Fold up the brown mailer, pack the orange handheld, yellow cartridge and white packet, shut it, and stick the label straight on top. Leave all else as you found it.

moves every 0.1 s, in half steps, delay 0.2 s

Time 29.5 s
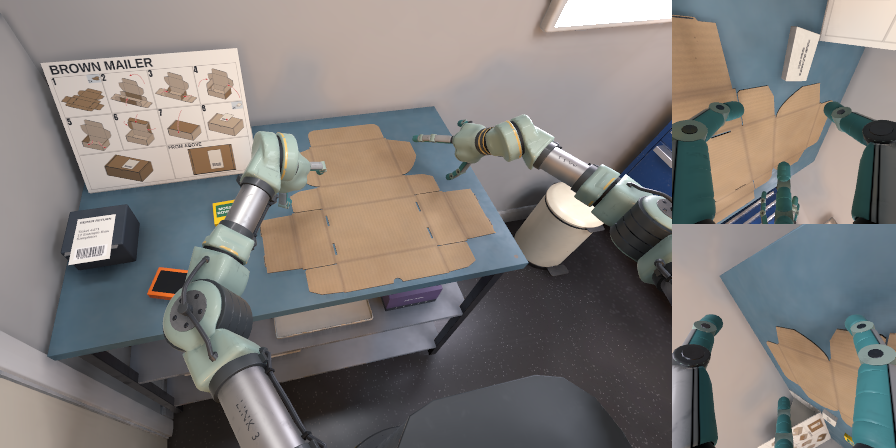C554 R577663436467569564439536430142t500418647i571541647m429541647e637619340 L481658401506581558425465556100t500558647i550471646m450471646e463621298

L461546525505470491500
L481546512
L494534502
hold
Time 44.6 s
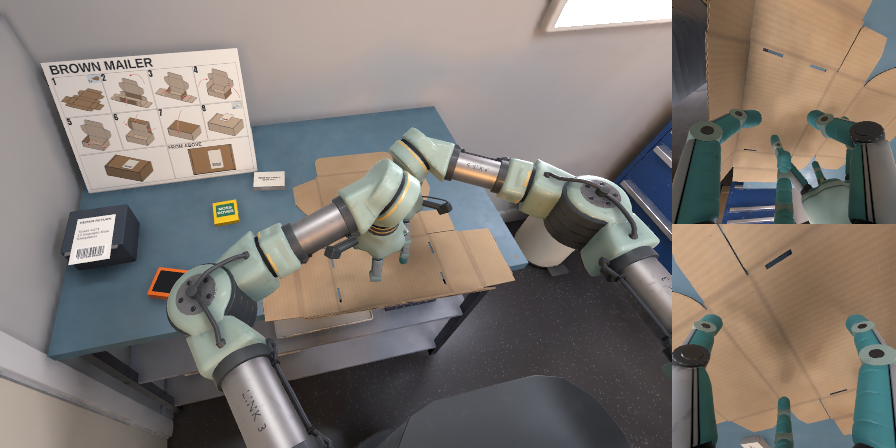C554 R539672376499600503428502431142t500418647i571541646m429541647e601608339 L525656348506598518414496552060t500538646i533481646m467481646e466615300

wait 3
R503498498
hold
hold
R507482502498502504500t500509500i493495500m507496500 L500498500498496501500t500509500i508495500m492495500
R512468506496506511500t500512500i489494500m510494500 L500500503494492502500t500517500i515491500m485491500
R522460518493514523500t500511500i490494500m510494500 L501500507490486503500t500517500i515491500m485491500
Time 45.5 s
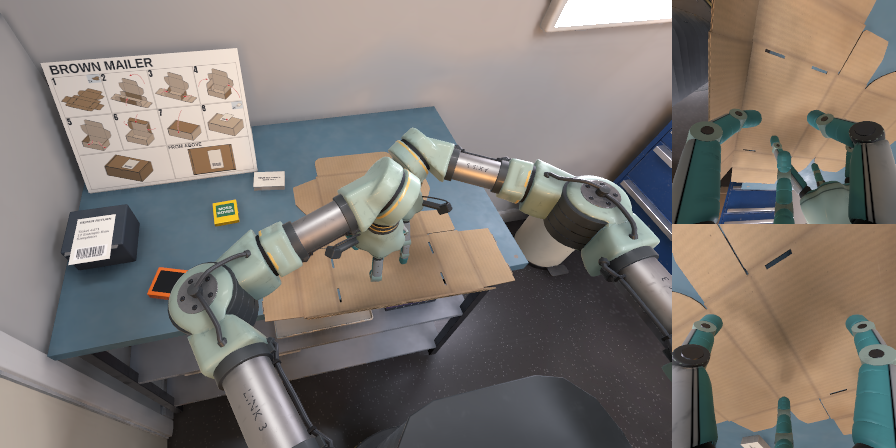C554 R539672376499600503428502431142t500418647i571541647m429541647e601608339 L525656348505599516413496550060t500538646i533481646m467481646e466615301

R534464527488520537500t500501501i497498501m503499501 L502502509482480504500
R548468541482530552500t500509502i487492503m513493503 L500506510481476505500i505497500
R558468551478538566500t500499499i499499499m502499499 L499512511481476505500
R564466559475542575500t500500498m500500498 L499530508485482504500
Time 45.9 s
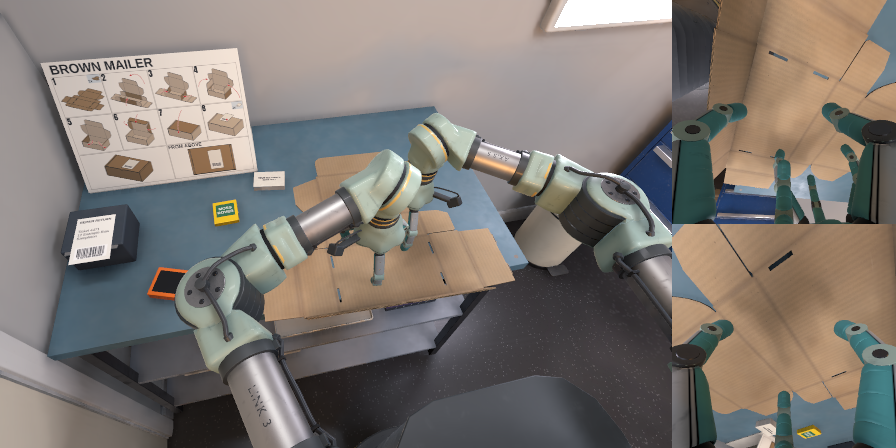C554 R541667378489599500424492436124t500430647i560535647m440535647e608607341 L525656349503599511410498544094t500556646i547473646m452473647e468614302

R567464562473544579500t500499499i501501499m499500499 L499548506488486501500
R567464562473546579500t500513501i486492501m513492501 L498568501
R564464562473546579500t500501500i501501500m498501500 L498578501
R562466560473546579500 L499580498
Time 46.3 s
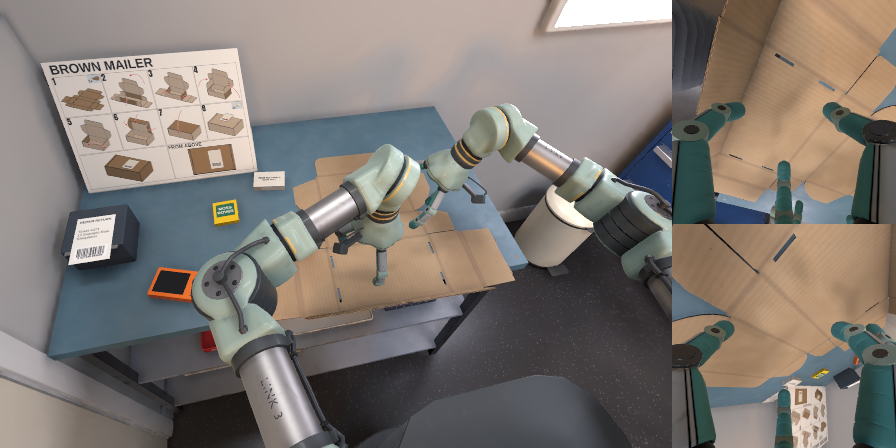C554 R551661389445584494424448461117t500432647i557533647m444533647e629617341 L524662351500600501406500533098t500557646i549472647m451472647e472614304

R561466559475544578500 L500574497
R558470554477542571500 L500558497
R550476547479538564500 L499540498
R541490536484532554500 L499524496504500502500
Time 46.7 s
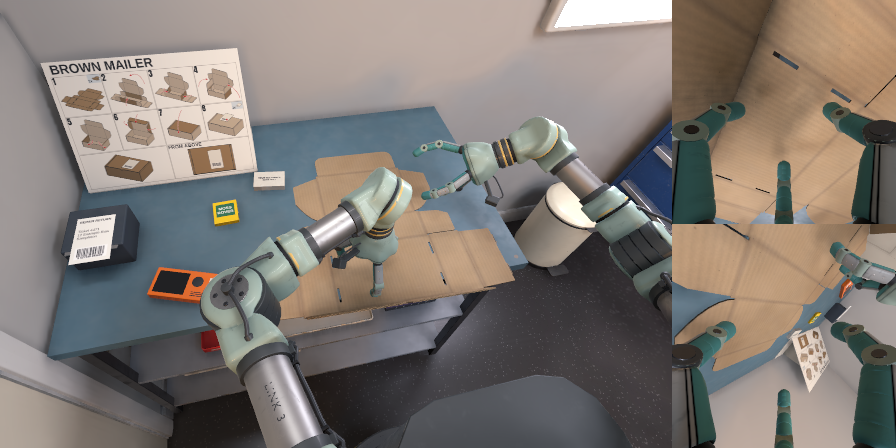C554 R561654400414551503449415489118t500432647i558533647m442534647e642631336 L524675351500600500405500532098t500557646i549472647m451472647e473623303

R535508526485526545500 L499514496510500503500
R527536512491518530500 L499504493517500505500
R517560499 L499498493519500505500e485498491
R508568491 L499498493522500506500
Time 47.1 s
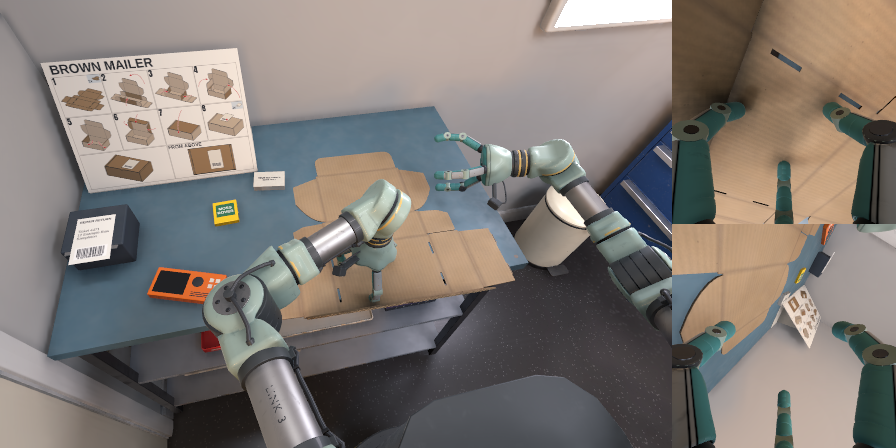C554 R568653407404524516477403505120t500432647i558534647m441534647e647642331 L524680351499600503405498532098t500557646i549471646m451472647e473627303

R504562489 L499498493522500506500e483492491
R501540492500500500500 L499500493521500504500
L499500493520500502500i500500501e484490492
L499500496518500504500
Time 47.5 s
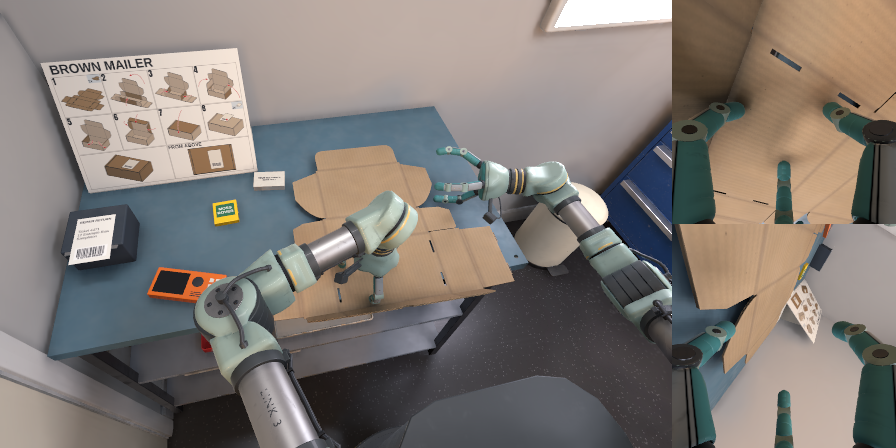C554 R570664406404519518481402507120t500432647i558534647m441534647e646649328 L525679350497599514405492532098t500557646i549471646m451472647e470626301

L499500496515500503500
R499496496500500500500
L498504497
Li499500502
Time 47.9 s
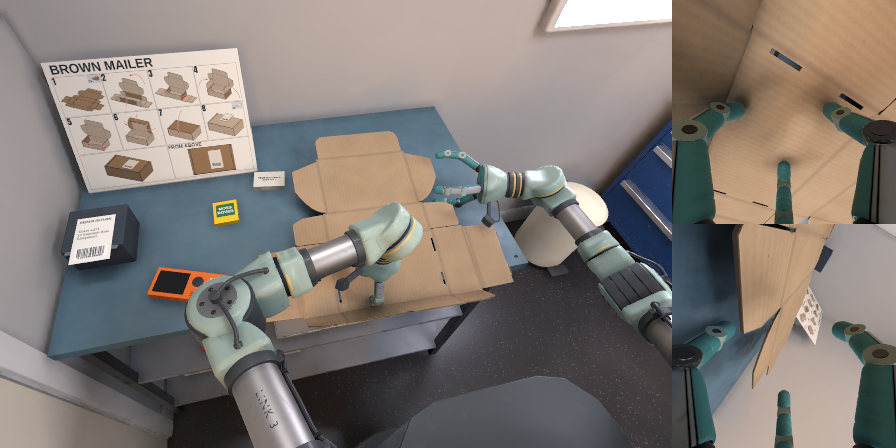C554 R570665406404519518482402507120t500432647i558534647m441534647e645651327 L525678350495597522406488531098t500557646i550472646m451472647e468624300

hold
hold
hold
hold
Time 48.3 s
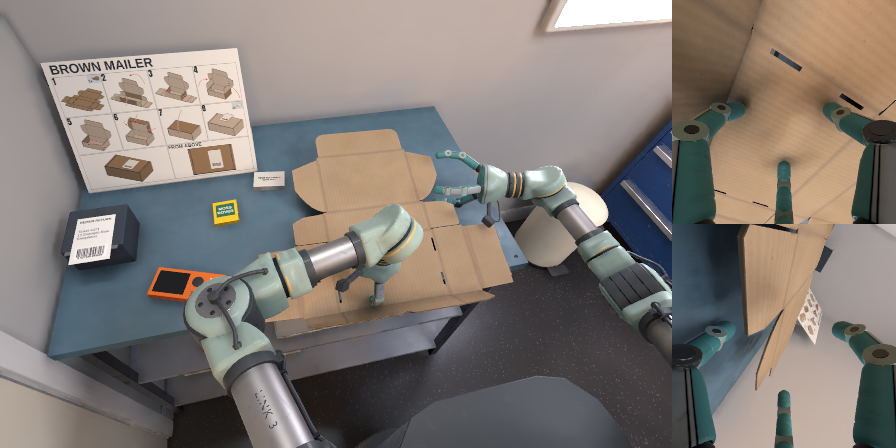C554 R570665406404519518482402507120t500432647i558534647m441534647e646651327 L525678350495597523406488531098t500557646i549472647m451472646e467624300

R496496498 Li500499501
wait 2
R486498483508494501500
R474498467514486502500
R458500446525478503500
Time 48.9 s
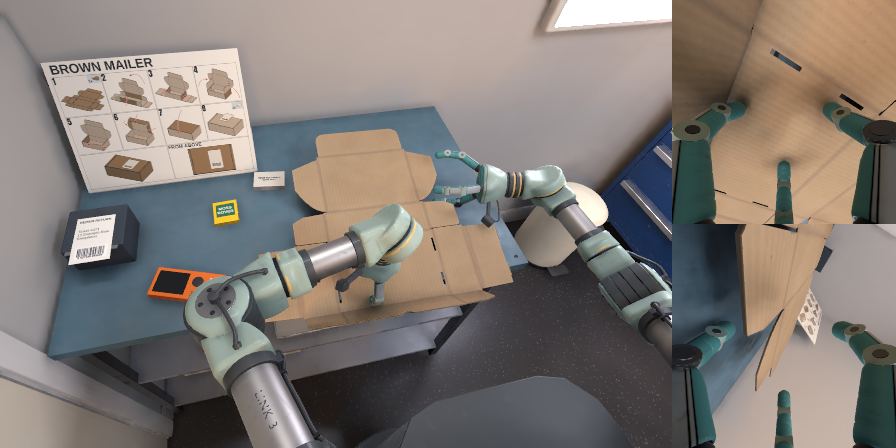C554 R570665406404519518482402507120t500432647i558534647m441534647e645651327 L525678350495597523406488531098t500557646i549472647m451471646e467624300

R448500434531472504500 Li499499500
R443502428535468503500
R445500426537468502500
R458494439536476500500 L498508501498500501500
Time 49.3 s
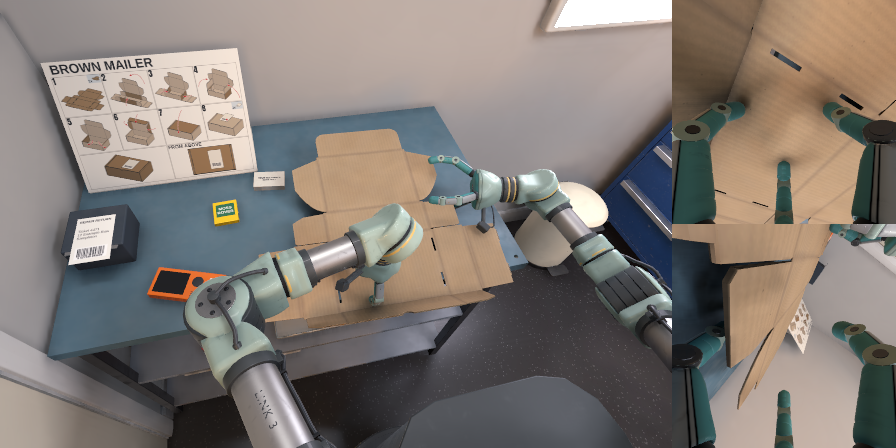C554 R565665401402517512483402496120t500432647i558534647m441534647e644653326 L525678350495597523406488531098t500557646i549472647m451471646e467624300

R473492455532488498500 L498508501492500499500
R487492474 L498510504485500497500
L498512504478500494500
R499496496503500500500 L498514504473500495500
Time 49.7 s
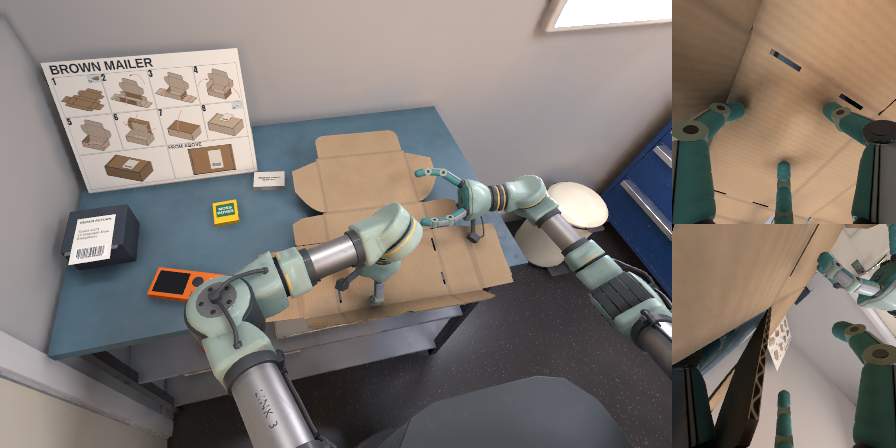C554 R557665389401515499486405471120t500432647i558534647m441534647e643656325 L525678350495598521406489531098t500557646i549471646m451471646e468624300

L498514504471500495500
L498514504469500493500
R498494497502500499500 L497512502469500493500m500500501
R498492491510500497500t500504501e496504498 L498512501473500495500
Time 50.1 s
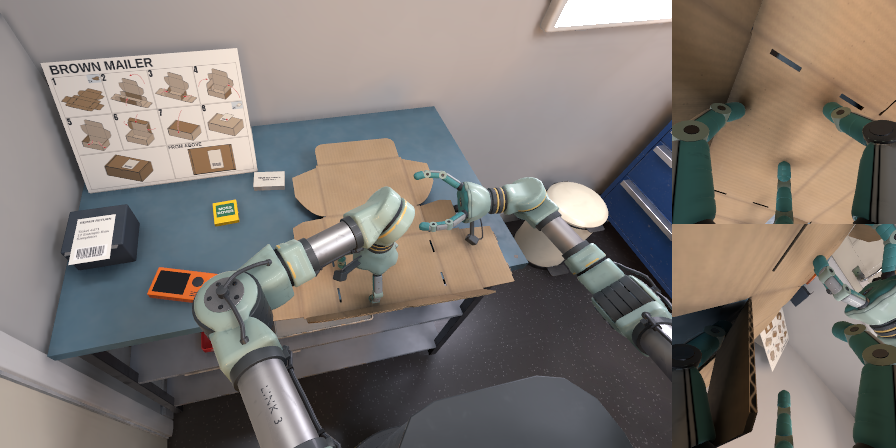C554 R556665387401515500486406468121t500430646i558534647m441534647e644657324 L525679351499600507405497532098t500557646i549471647m450472646e471623302

R495490484521500494500t500506501 L499514498478500497500i501501500
R495488474537500492500t500508502
R491486466547500489500 L499514496t500500501m499499502
R489488460554498488500t500510502 L499516496492500503500
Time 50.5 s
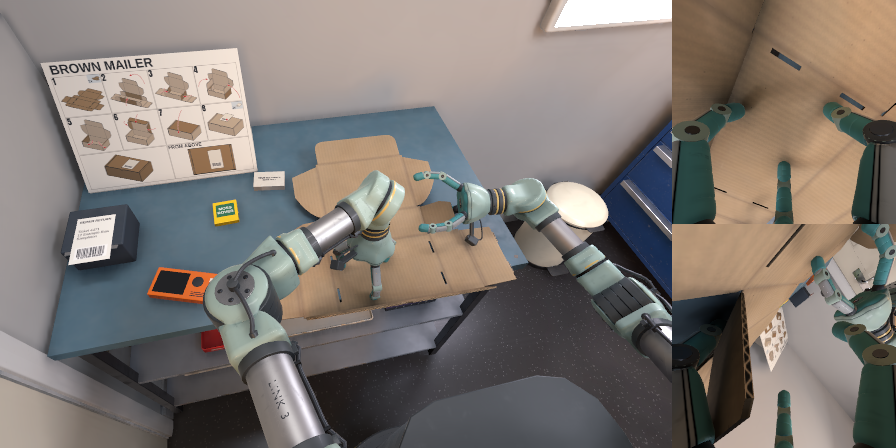C554 R556665387401516500485407466123t500427646i558534647m441534647e645658323 L525680351503600495405505532098t500557646i549471647m451472646e474622304

R488490459556498487500t500511502
R490494457557496486500t500512502
R490498457556496484500t500513502
R487500457556494484500 Lm497499502
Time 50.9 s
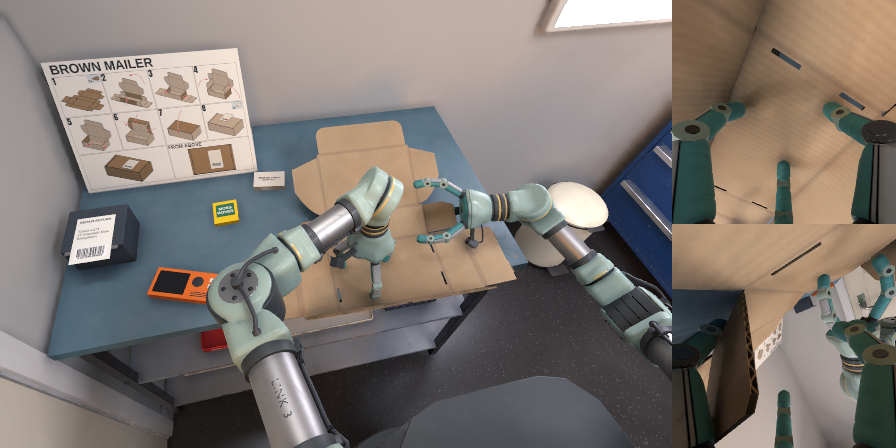C554 R555665381403522506479423440123t500427646i558534647m441534647e650660319 L525679352504600492405506532097t500557647i549472647m452472646e474622305

R487504457556494484500t500513502
R488504459553492484500 Lm496499502
R490508462550492483500t500512501
R490508465546492484500 Lt500499500m495499501
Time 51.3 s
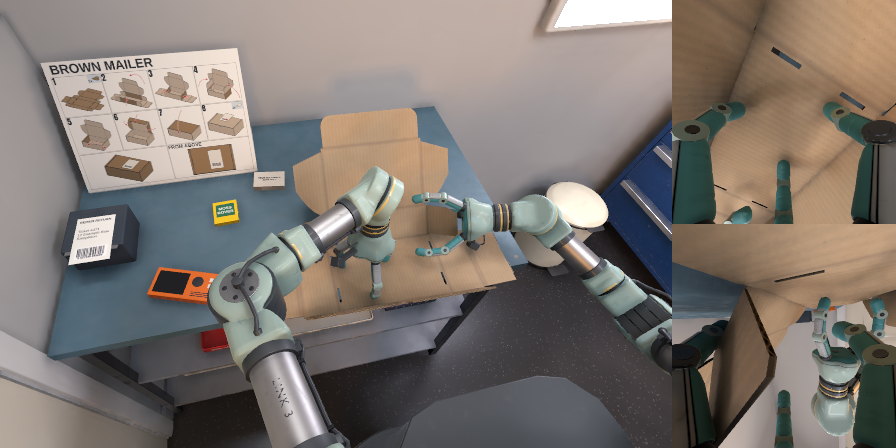C554 R555665376405528512475448419121t500431646i558534647m441534647e655661316 L525679352503600492405506531097t500557647i549472647m453472647e475622305

R491512469540492484500
R493514472536492484500t500506501
R496516475533492487500 Lm494498501
R498520481527494489500t500503501 Lt500499500m494498500
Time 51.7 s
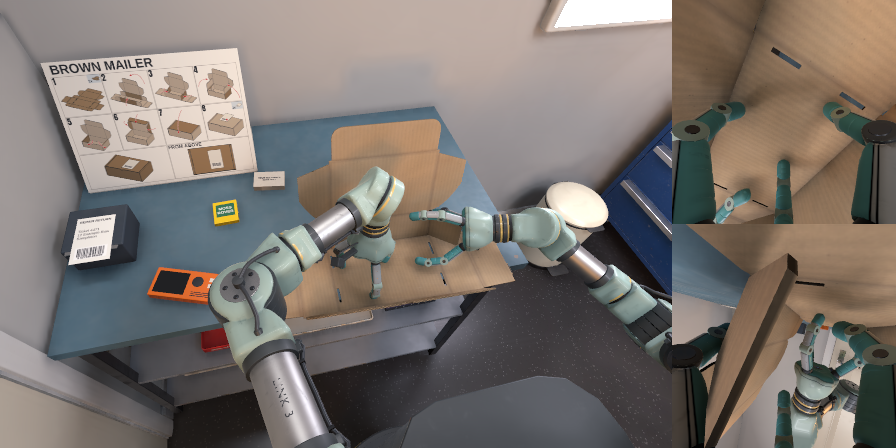C554 R554667371407533517474474407117t500436646i558534647m441534647e659661314 L525679352503600491405506532097t500557647i549472647m452472647e475622305

R500522487521494491500t500502501
R498522491515494493500t500501501 Lm493498500
R498524494512494496500t500501501i503499500 Lm493498500
Ri507499499
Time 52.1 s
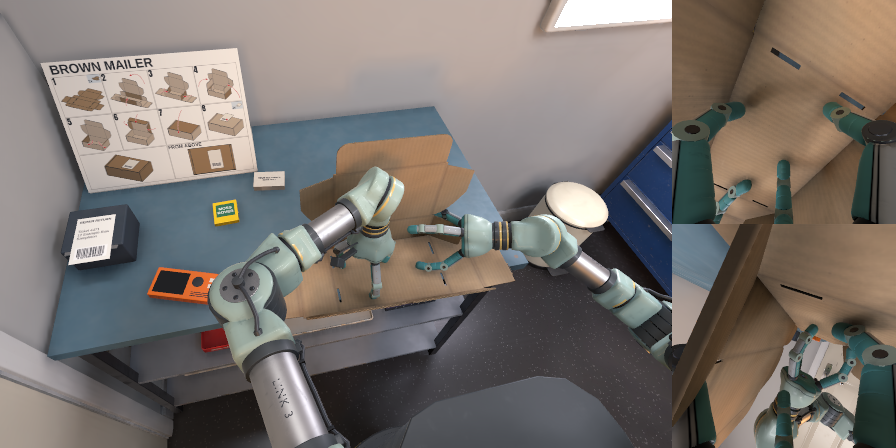C554 R554669368408535519477492403116t500436647i556535647m441534647e661661313 L525679352503600491405506532097t500557647i549472647m452472647e475622305

Rt500501501i509500499 Lm493498500
Ri512499499 Lt500499500
Ri514499498 Lm492497500
Rt500502500i516499498
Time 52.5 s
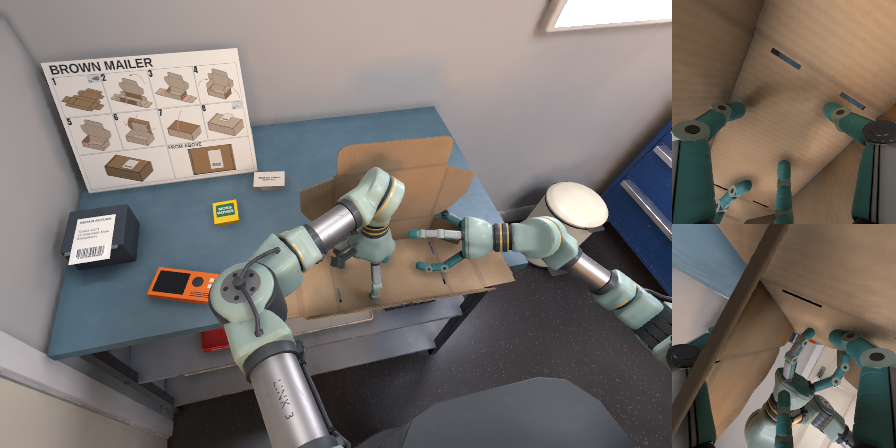C554 R555670368408535519479497402115t500434647i549537647m441534647e661661313 L525679352503600492406505532097t500557647i549472647m452472647e475622305

Rt500502500i517498498
Ri519498498 L498504494t500491500i493504499m505503500
Rt500501500i520498497 L494486492t500487500i490505500m510506500
Ri522498497 L485454491494498499500i490506500
Ri523498496 L474412493496496498500t500490500i489506500m511506500
Ri524497496 L447396494500488490500t500499500i499501500m501500500
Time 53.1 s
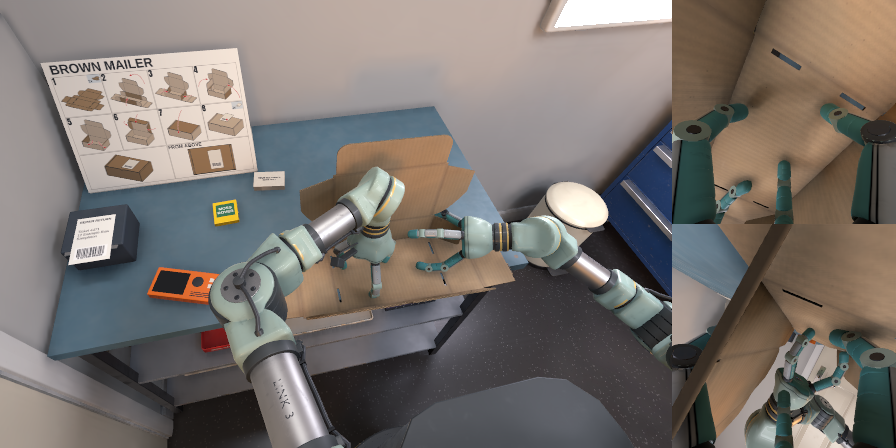C554 R554670368408536518479497402116t500433647i550537647m441534647e661661313 L525679351503600491406505532093t500554646i546474647m452472646e475621305

Ri525497495 L413414489502474480500t500490498i487507497m513507497
Rt500502500i527497495 L379444488504462469500t500497500i497502500m503502500
Ri528497494 L362468489506454462500t500496500i497502500m504502500
Rt500502500i529497494 L356480488506452459500t500493500i492505499m508505499
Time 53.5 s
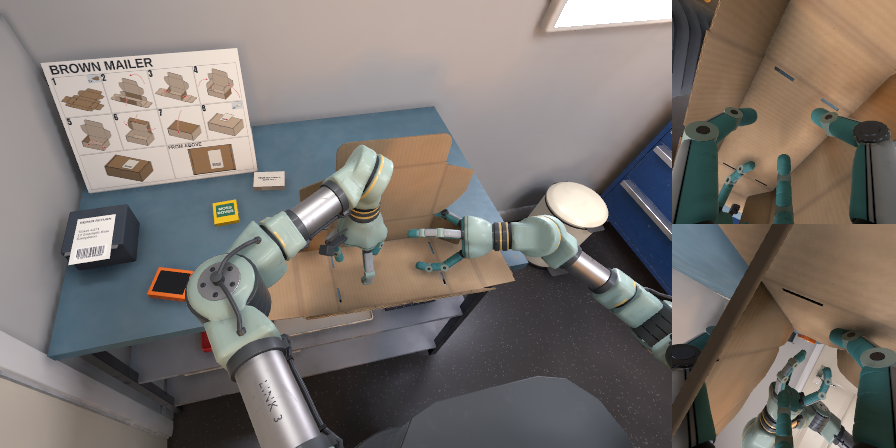C554 R554670368408535518479496402117t500432647i551536647m441534647e661661313 L517666350507599490404510526068t500542646i536479646m463479646e468613302

R498520497i530497493 L356486488506450459500t500499501i501500501m500500501
Ri531497492 L365492496505452461500
Ri532497492 L377500512506458465500
Ri533497491 L407516540503470475500m498499500
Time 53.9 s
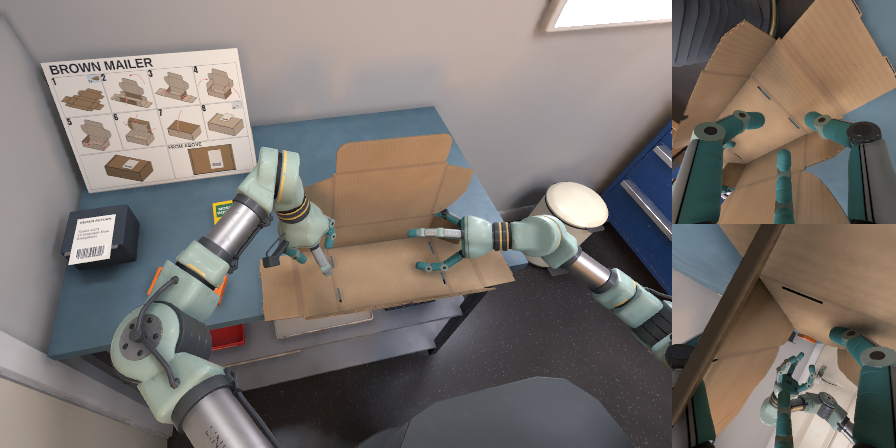C554 R554669368408536518479495402117t500432646i553535647m441534647e661661313 L495661349531595499405531501051t500534646i528484646m471483646e450618286

Ri533497491 L440534570
Ri534497490 L482550578502494496500
Rt500503501i535498489 L522560561
L546554517
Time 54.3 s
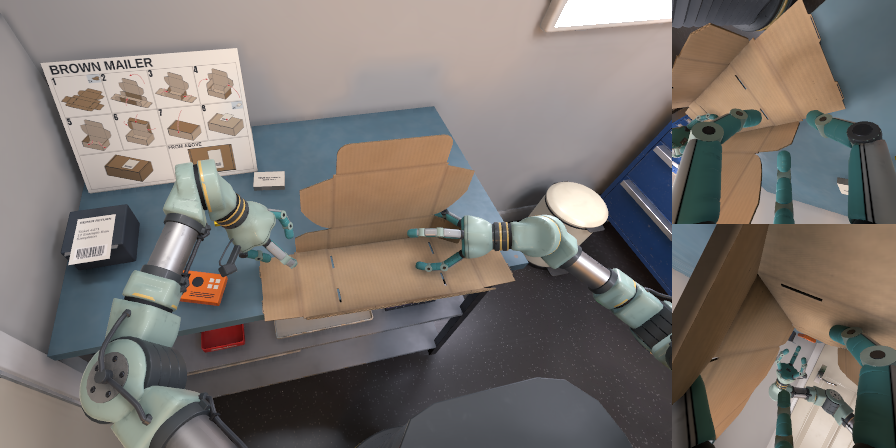C554 R554669367408535518479495402118t500431646i554534647m441534647e661661313 L478663354546588508413547483059t500537647i533481647m467481647e446622280

Ri536497488 L553538467
Ri536497488 L555516431
Ri537497488 L566502418
L584496429499498498500
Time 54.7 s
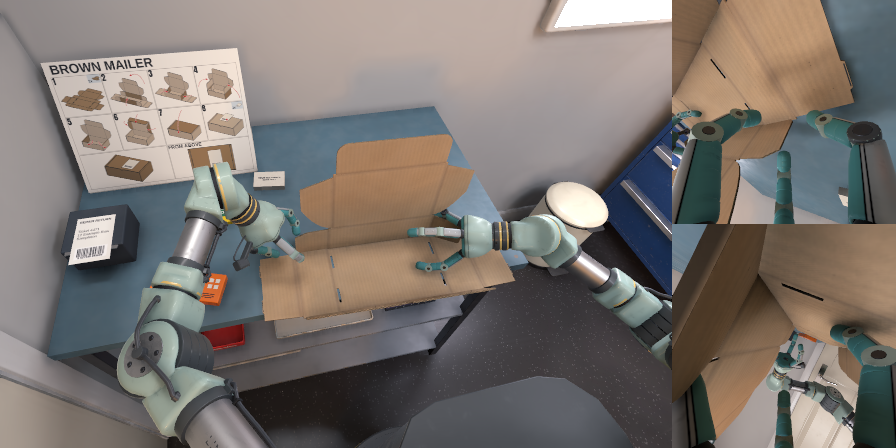C554 R554669368408535518479495402118t500432646i555534647m441534647e661661313 L483672360546588509413547483060t500537647i533481647m467481647e450626284

Ri537498487 L600496452499494498500
L606498483499486498500m502498500
Ri538499487 L607498513500474500500
Ri538499486 L596496534500468500500
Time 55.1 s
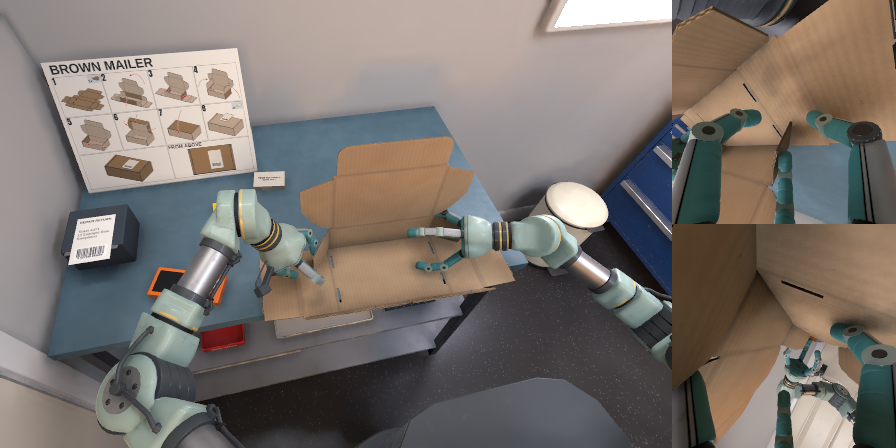C554 R554669367408535518479495402118t500432646i556533647m441534647e661661313 L495672348546588510413547482060t500537647i533481647m466483646e446631277

L579488545500466500500m501498500
Rt500502501i539499486 L552460538500474500500
Ri539499485 L524420517502484499500
L491404482502496499500m499498501
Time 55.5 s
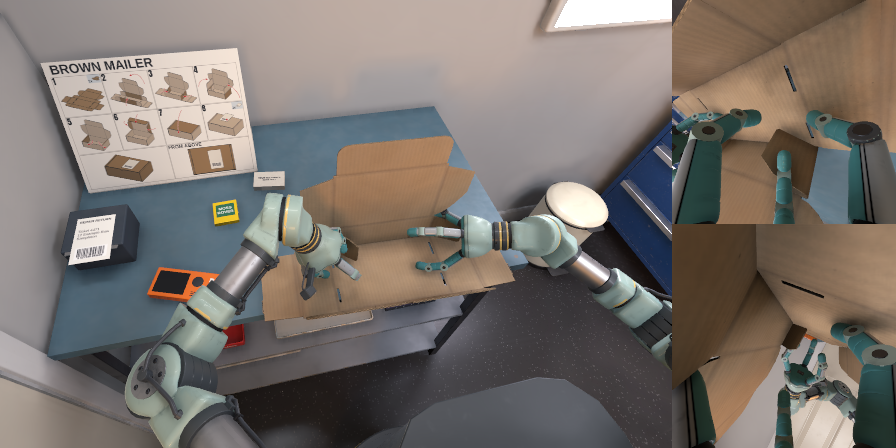C554 R554669367408535518479494402119t500432646i557533647m441534647e661661314 L509672351544589516417547470059t500537647i533481647m468482646e452636282

Ri539499485 L458422444502508499500
Ri539499485 L437460412499516498500m499500500
Ri540499485 L421492396497520500500
L417508390497522500500
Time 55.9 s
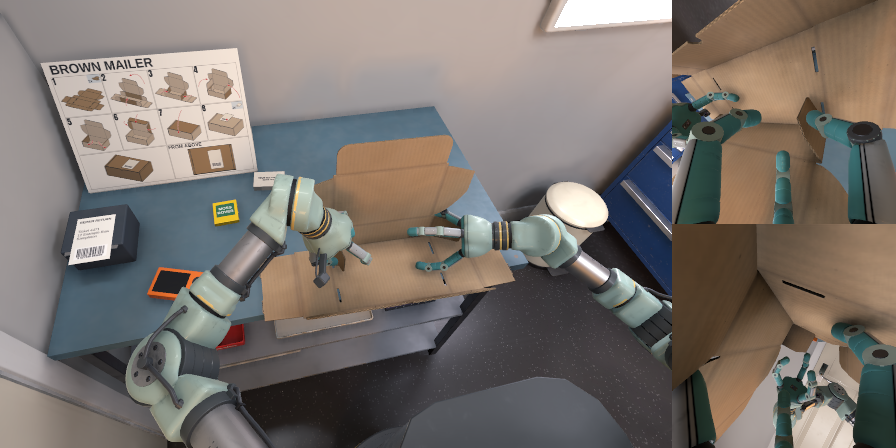C554 R554668368408535518479494402119t500431647i557534647m441534647e661661313 L512659351543588520419547464060t500537647i533481647m468480647e451630283

Ri540500484 L415516389500522500500m500501500
Rt500503501i540500484 L419522390500522500500
L427532397500522500500
L448552421498518501500
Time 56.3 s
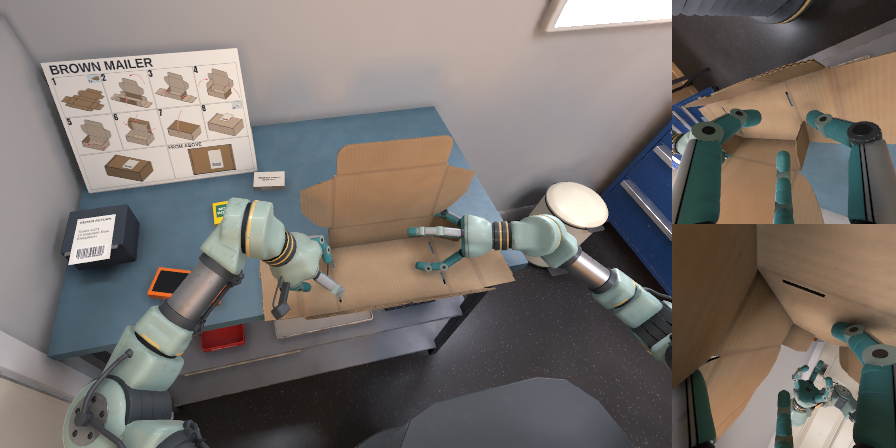C554 R554668367408535518479494402120t500431647i557534647m441534647e661661313 L498659333545588514416547473060t500537647i533481647m467480647e439628267

Ri541500483 L481576459
L503576508
Rt500504500 L514552553
Ri541501483 L514516583
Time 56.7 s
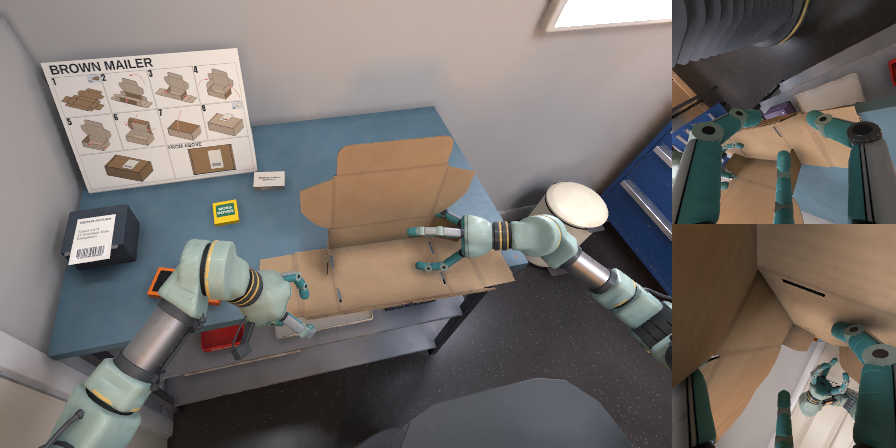C554 R554668367408535518479494402120t500431647i558533647m441534647e661661313 L489667319546588510414547482059t500537647i533481647m467481647e433628251

L521486598500500500500
L538472594
L561468584
Rt500501501 L585476563i498498499
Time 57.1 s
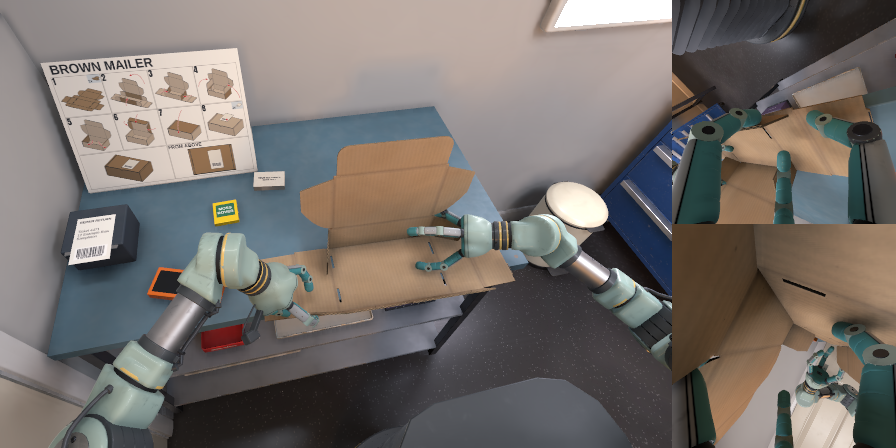C554 R553668368408535518479494402119t500433647i558534647m441534647e661661314 L491673330546588509413547483060t500537647i534482647m467481647e437632261

L600490536
Rt500501500 L602500507i499496500
Rt500502500i541501482 L593508483i499496500m499500500
Ri542501482 L568486477i500496500
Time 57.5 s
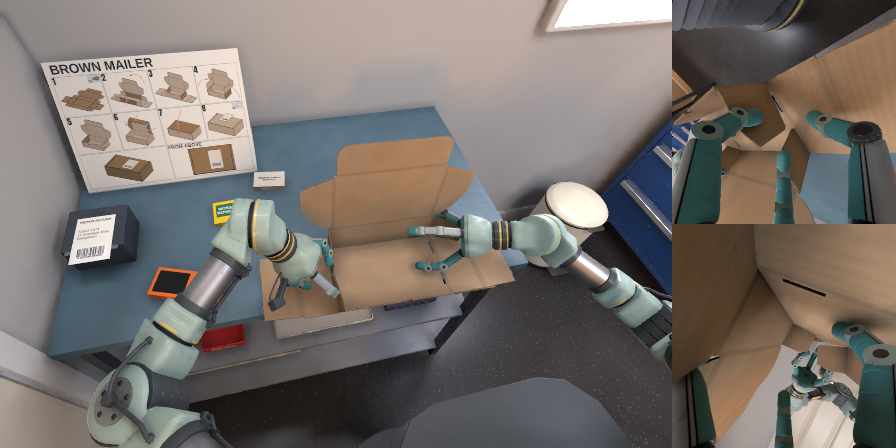C554 R553668368408535518479494402120t500432647i558534647m441534647e661661314 L502669342546588509413547483058t500537647i533483646m468481647e445632275

L534442488
Ri542502482 L508408501
L495406507
L494432505i501501501
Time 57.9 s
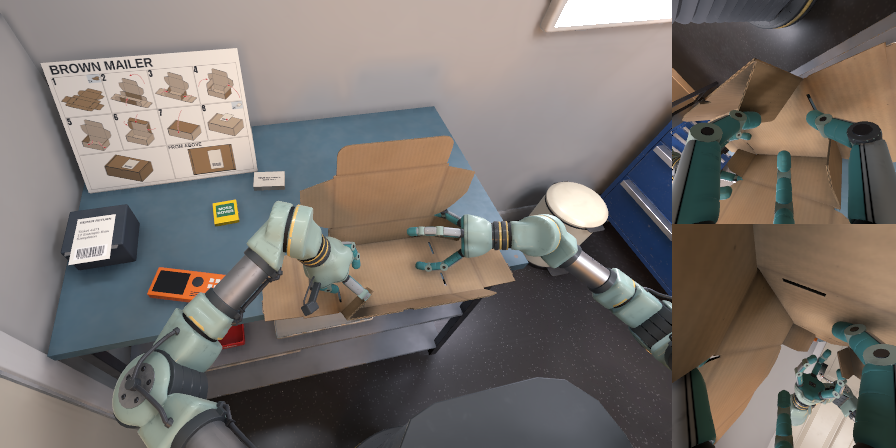C554 R553668367408535518479494402120t500432647i558533647m441534647e661661314 L514669339546588509413547483059t500537647i531480646m467481647e448634279

hold
L498484501i501502500
hold
hold
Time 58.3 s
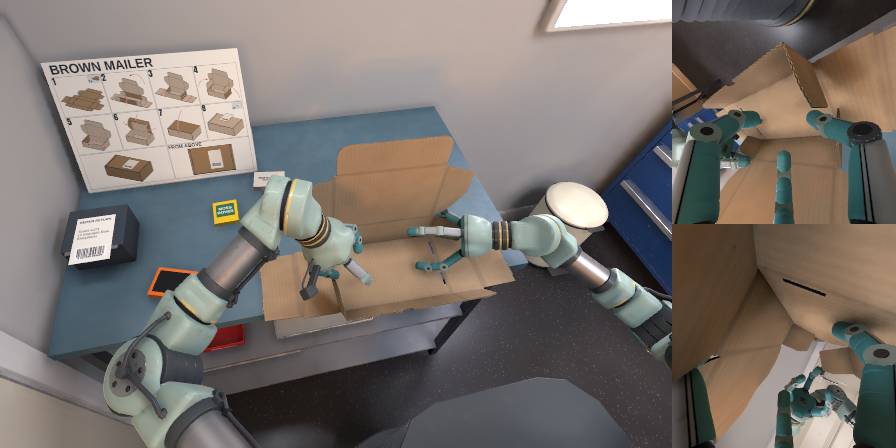C554 R553668368408535518479494402120t500432647i558534647m441534647e661661314 L514654340546588509413547483060t500537647i533480647m467481647e448626282

hold
hold
hold
L500500500
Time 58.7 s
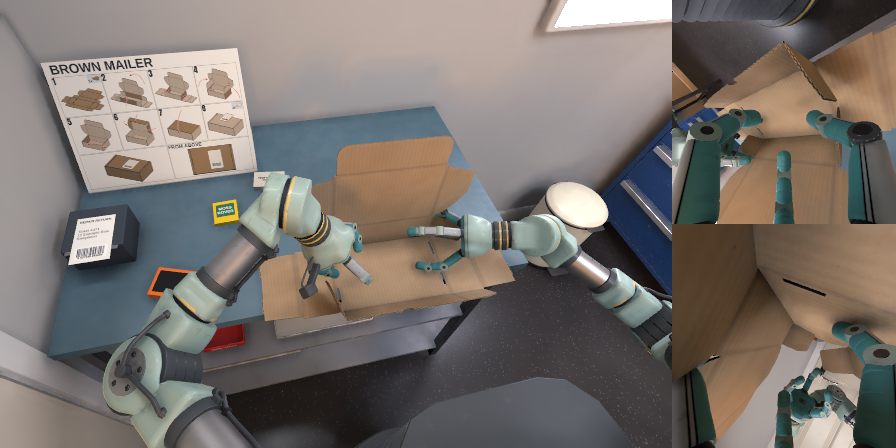C554 R553668368408535518479494402120t500432647i558534647m441534647e661661314 L514654340546588509413547483060t500537647i533481646m467481647e448626282

L498500501
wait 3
Rt500501501 L486502488502500496500t500504500i503498500m497498500
L465504474504498492500t500513500i510494500m490494500
L432510452506496485500t500517500i514492500m485491500e451528419
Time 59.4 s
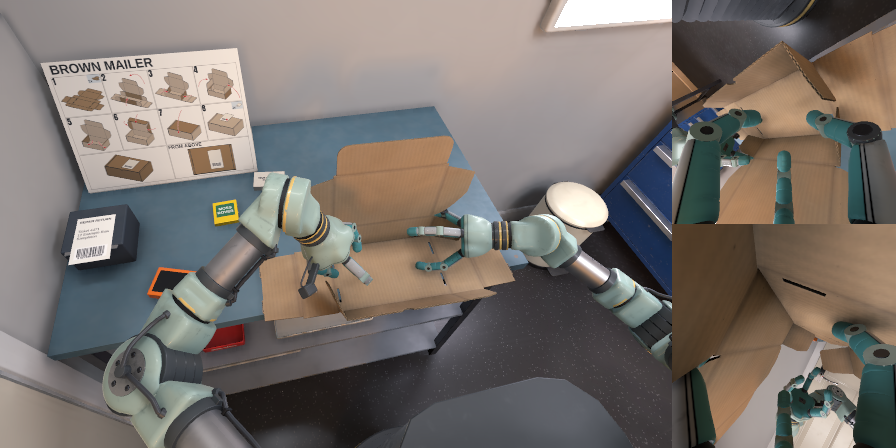C554 R553668368408535518479494402120t500432647i558534647m441534647e661661314 L514654340546588509413547483060t500537647i533481646m467481647e448626282

L408512435507496479500i512493500m488493500e437530384
L393518421509496475500e435530358
Rt500503500 L387522418509494473500
L393538416511492471500
